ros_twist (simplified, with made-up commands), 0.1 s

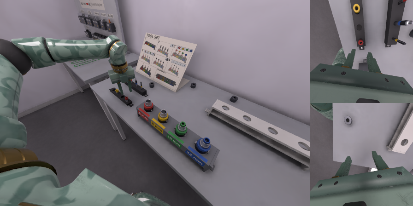R 312 -400 1053, 0 -1 -100, 99 11 0, 62. L 506 343 962, -1 -1 -100, 77 -64 0, 35. Base. Head 23 46. Camera 166 32 1313, 64 27 -72, 39 -92 0

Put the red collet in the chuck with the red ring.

right_twist: {linear: {x: 0.000, y: 0.000, z: 0.000}, angular: {x: 0.00, y: 0.00, z: 0.00}}
right_gripper: {position: 0.062}
left_twist: {linear: {x: 0.010, y: 0.034, z: -0.071}, angular: {x: 0.03, y: 0.00, z: 0.02}}
left_gripper: {position: 0.035}
cmd_vel: {linear: {x: 0.000, y: 0.000}, angular: {z: 0.00}}
head: {pan: 0.00, tilt: 0.00}
